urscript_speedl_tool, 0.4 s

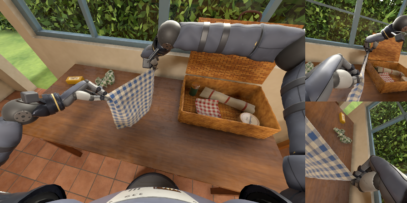R 2 335 468, 22 94 27, -77 0 64, 0, tips 14 42 124, 21 50 126, 4 49 126, -12 47 122, -28 49 109. L -177 337 287, 82 56 8, -8 26 -96, 0, tips 15 -42 125, 21 -52 126, 3 -48 126, -13 -47 122, -28 -49 109. Base. Head 0 52. Camera 665, 0 79 62, 100 0 0

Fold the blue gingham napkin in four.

speedl(in_tool([0.008, -0.033, 0.012, 0.00, 0.00, 0.00]), a=5) # right
rq_move(255) # right
set_thumb([0.000, 0.000, 0.000]) # right
set_index([0.000, 0.000, 0.000]) # right
set_middle([0.000, 0.000, 0.000]) # right
set_ring([0.000, 0.000, 0.000]) # right
set_little([0.000, 0.000, 0.000]) # right
speedl(in_tool([0.010, 0.021, 0.024, -0.18, -0.21, -0.11]), a=5) # left
rq_move(255) # left
set_thumb([0.000, 0.000, 0.000]) # left
set_index([0.000, 0.000, 0.000]) # left
set_middle([0.000, 0.000, 0.000]) # left
set_ring([0.000, 0.000, 0.000]) # left
set_little([0.000, 0.000, 0.000]) # left
set_base([0.000, 0.000, 0.000])
set_head([0.00, 0.00])
